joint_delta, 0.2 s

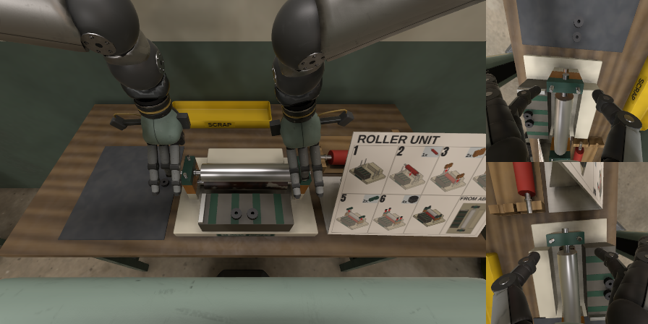R joints 139 16 -125 123 -66 32 6, 415 -141 164, -1 -25 -97, -100 0 1, 89, tips 0 -54 145, 23 103 129, 0 52 147, -23 101 131. L joints 132 36 -118 127 -69 26 -2, 420 162 165, 0 1 -100, 100 0 0, 83, tips 0 51 145, 23 -103 129, 0 -50 147, -23 -102 129. Torso joints 712. Base. Head 0 55. Camera 127 0 558, 57 0 -82, 0 -100 0

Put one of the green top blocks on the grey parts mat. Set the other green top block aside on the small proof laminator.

R500497496495497501494501t500499500i500500500m500500500r500503497 L495484514501506503523507t500504500i500501500m500497500r500500500 B500500500
